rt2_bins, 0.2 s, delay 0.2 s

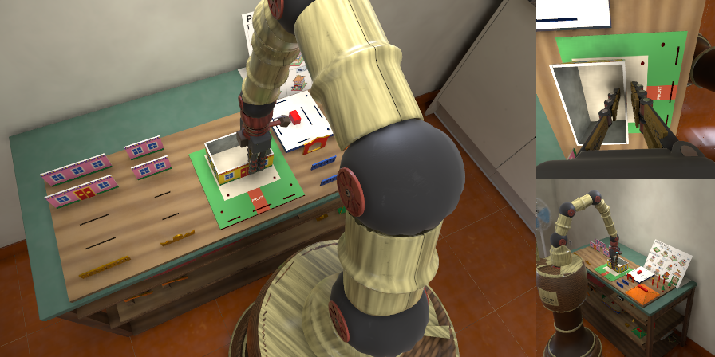R 460 -240 78, 0 1 -100, -91 42 0, 22. Base. Camera 120 173 984, 27 -39 -88, -76 -65 6

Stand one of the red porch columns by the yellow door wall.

0 129 128 139 128 128 128 185 128 128 128
